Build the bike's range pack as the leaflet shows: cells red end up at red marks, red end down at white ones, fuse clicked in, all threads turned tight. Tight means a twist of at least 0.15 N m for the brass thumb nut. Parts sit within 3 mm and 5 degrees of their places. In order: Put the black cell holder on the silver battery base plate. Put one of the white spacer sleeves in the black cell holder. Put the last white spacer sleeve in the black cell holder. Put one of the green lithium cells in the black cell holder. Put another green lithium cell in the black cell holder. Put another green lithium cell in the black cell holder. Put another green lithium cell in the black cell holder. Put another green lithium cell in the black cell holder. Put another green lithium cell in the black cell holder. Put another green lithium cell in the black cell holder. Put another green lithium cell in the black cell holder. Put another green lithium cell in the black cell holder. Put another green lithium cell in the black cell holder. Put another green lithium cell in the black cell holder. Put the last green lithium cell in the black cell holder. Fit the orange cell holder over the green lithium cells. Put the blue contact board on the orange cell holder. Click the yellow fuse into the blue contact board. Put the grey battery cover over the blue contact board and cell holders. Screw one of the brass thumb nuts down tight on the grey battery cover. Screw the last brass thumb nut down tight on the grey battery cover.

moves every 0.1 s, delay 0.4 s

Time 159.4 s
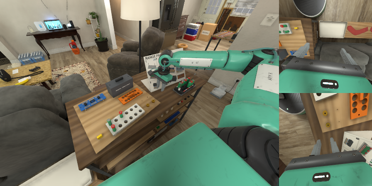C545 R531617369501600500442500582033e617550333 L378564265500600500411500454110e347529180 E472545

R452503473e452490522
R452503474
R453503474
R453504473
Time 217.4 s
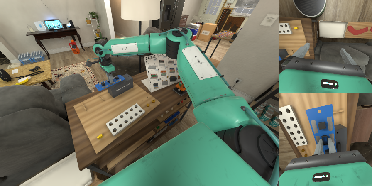C545 R452606380500600501437499578019e542539357 L378565265501600500411501454110e348529179 E472545

R555498511499501500500
R555498511e542502490
R554499511500501499500
R554499511
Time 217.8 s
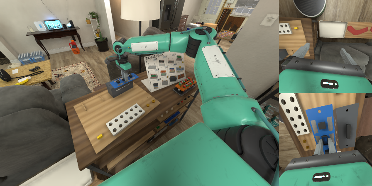C545 R476606385500600501437499578019e564538356 L378565265501600500411501454110e348529179 E472545

R554500511
R554500511500501500500
R554501511e535508483
R554502511e531506483
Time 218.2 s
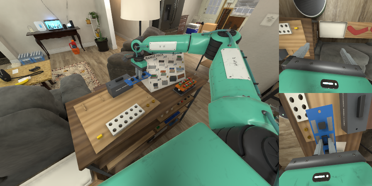C545 R500605390500600500438499579019e584540351 L378565265501600500411501454110e348529179 E472545

R554502511
R554501511500501500500
R553501511
R553501511
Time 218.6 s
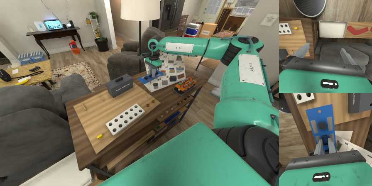C545 R523606395500600500439500579019e601544344 L378565265501600500411501454110e348529179 E472545

R553502511
R554502511500501499500e518505483
R554501511
R553500511501501500500
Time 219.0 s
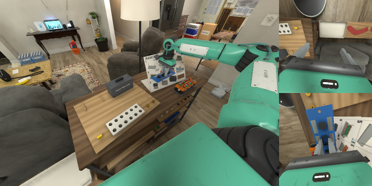C545 R547608400499600500440500580019e614549335 L378565265500600500411501454110e347529179 E472545

R553502510
R553503510
R550507510500501499500
R544512509
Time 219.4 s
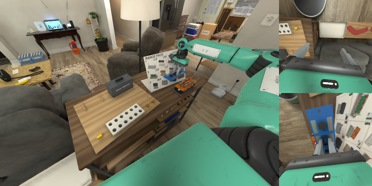C545 R571608405500600500440500580019e623552328 L378564265500600500411501454110e347529180 E472545

R529517506
R514517502
R504510500
R500502499
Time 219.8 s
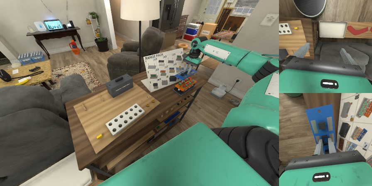C545 R594611409500600500441500581019e627556323 L378564265500600500411500454110e347529180 E472545

hold
hold
hold
hold
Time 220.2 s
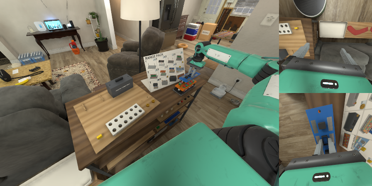C545 R602618411500600500442500581019e628557322 L378564265500600500411500454110e347529180 E472545

R498498498
R497498498
R498498498
R499498498
hold
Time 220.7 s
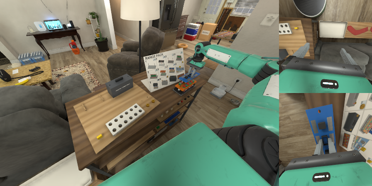C545 R602618411500600500442500581019e628557322 L378564265500600500411500454110e347529180 E472545

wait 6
R502495497
R506492494
R514491488
R523491483
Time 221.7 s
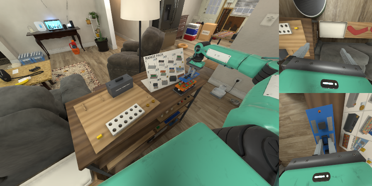C545 R602618411500600500442500581019e628558322 L378564265500600500411500454110e347529180 E472545

R529492479499500500500
R530492478
R524493483
R517494488
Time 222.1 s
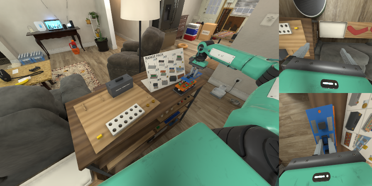C545 R606615407500600500442500581019e631558319 L378564265500600500411500454110e347529179 E472545

R508497493
R502498497
hold
hold
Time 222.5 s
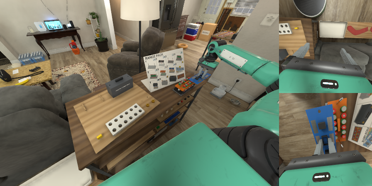C545 R617613400500600499442500581019e636562310 L378564265500600500411500454110e347529180 E472545

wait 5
R491500504
R481503511
R475504515
R473504516e485489521
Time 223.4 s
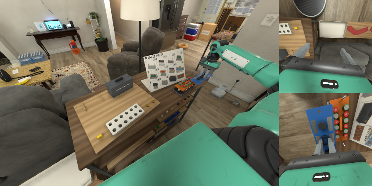C545 R619613399500600499442501581019e637563309 L378564265500600500411500454110e347529180 E472545

R473504515500501500500e484487521
R475503514
R482505510
R490506505
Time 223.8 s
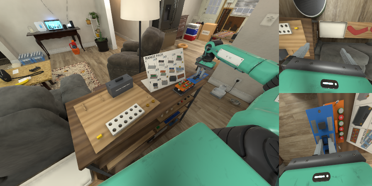C545 R612614404500600499442501581019e634561314 L378564265500600500411500454110e347529180 E472545

R496504501
hold
hold
hold
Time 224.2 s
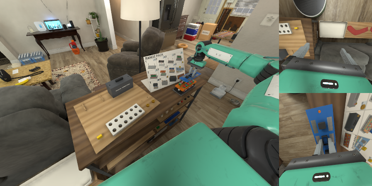C545 R602617410500600499442501582019e628557322 L378565265500600500411500454110e347529180 E472545

hold
hold
hold
hold
hold
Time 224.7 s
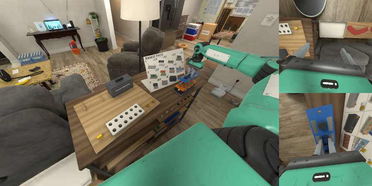C545 R601619411500600499442501582019e628557322 L378565265500600500411500454110e347529180 E472545

hold
R500500499
R500503498
R500504498
R500504498
R500506498
R500499499500500500500
hold
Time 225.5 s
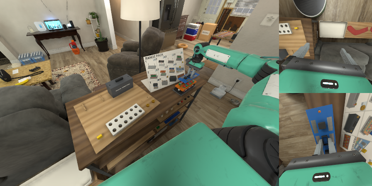C545 R601619411500600499442501582019e628557322 L378565265500600500411500454110e347529180 E472545

hold
hold
hold
hold
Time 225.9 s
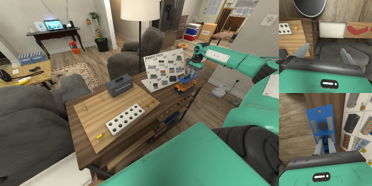C545 R601619411500600499442501582019e628557323 L378565265500600500411500454110e347529180 E472545

R500497498499500500500
R500496498
R500496499
hold
hold
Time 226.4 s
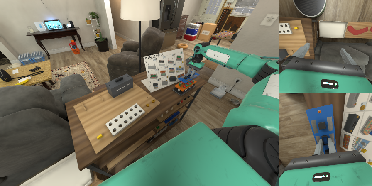C545 R601619411500600499442501582019e628557322 L378565265500600500411500454110e347529180 E472545

R499498499
hold
hold
hold
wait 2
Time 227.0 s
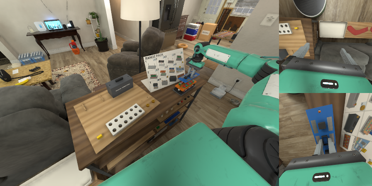C545 R601619411500600498442501582019e628557323 L378565265500600500411500454110e347529180 E472545

R503494497
R507490494
R515488488
R523488483
R529487480
R531486479
R525488482
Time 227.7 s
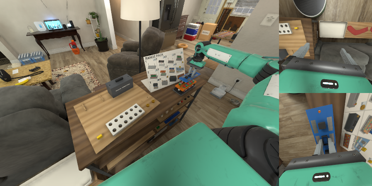C545 R603617410500600498442501582019e629557321 L378565265500600500411500454110e347529179 E472545

R517492487
R508495493
hold
hold
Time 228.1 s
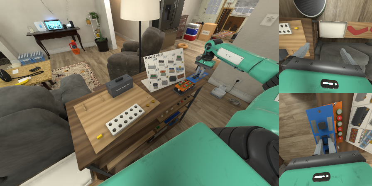C545 R614612402500600499442501582019e635561312 L378565265500600500411500454110e347529180 E472545

hold
hold
hold
hold
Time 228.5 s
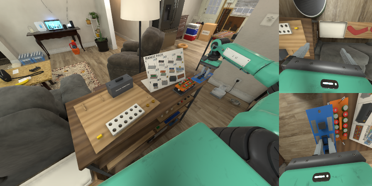C545 R619610399500600498442501582019e637563309 L378565265500600500411500454110e347529180 E472545

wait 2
R491502505
R481506511
R475507515
R473508516
R473508516
R475508515
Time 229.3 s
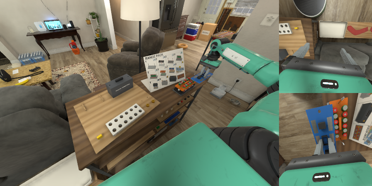C545 R617611400500600498442501582019e636562310 L378565265500600500411500454110e347529180 E472545

R482508510e488492514
R490508505
R496503501
R499500499
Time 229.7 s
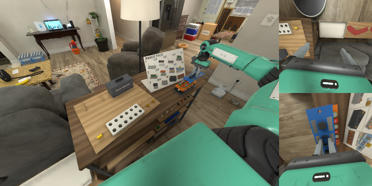C545 R607615407500600498442502582019e631559319 L378565265500600500411500454110e347529180 E472545

hold
hold
hold
hold
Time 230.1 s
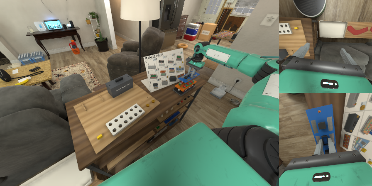C545 R601619411500600498442502582019e628557323 L378565265500600500411500454110e347529179 E472545

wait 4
R499501499
R499503498
R500504498
R500504498
R501506498
R500499499500500500500
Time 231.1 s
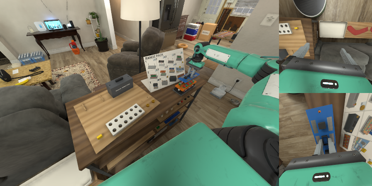C545 R601619411500600498442501582019e627557323 L378565265500600500411500454110e347529180 E472545

hold
hold
hold
hold
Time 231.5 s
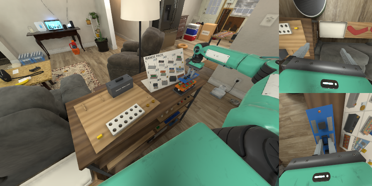C545 R601620411500600499442501582019e628557323 L378565265500600500411501454110e347529180 E472545

hold
R503495496499500500500
R506491494
R514488489
R522486484
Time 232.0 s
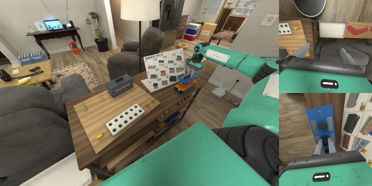C545 R601619411500600499442501582019e628557323 L378565265500600500411500454110e347529180 E472545

R529485479
R531485478
R527487482
R518491487
